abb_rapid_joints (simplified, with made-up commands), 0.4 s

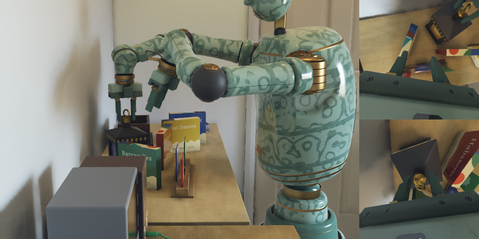R joints 114 19 -110 69 -101 96 -88, 604 -124 943, -1 1 -100, -96 -27 0, 39. L joints 99 27 -74 111 -142 112 17, 511 47 1016, 35 -18 -92, -47 -88 -1, 51. Torso joints 256. Base. Camera 554 1551 1310, -8 -97 -22, -100 8 0
T_ROB_R: MoveAbsJ [114.2,18.5,-110.1,69.1,-101.1,95.7,-87.7], v10, fine, tool0;
T_ROB_R: g_MoveTo 39.2;
T_ROB_L: MoveAbsJ [99.2,26.9,-73.9,111.0,-142.0,111.7,16.9], v10, fine, tool0;
T_ROB_L: g_MoveTo 50.5;
Set_torso [256.3];
Set_base [0.0,0.0,0.0];

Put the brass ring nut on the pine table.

T_ROB_R: MoveAbsJ [112.8,19.0,-107.6,69.1,-103.6,97.2,-34.7], v30, fine, tool0;
Set_base [0.0,0.1,0.0];
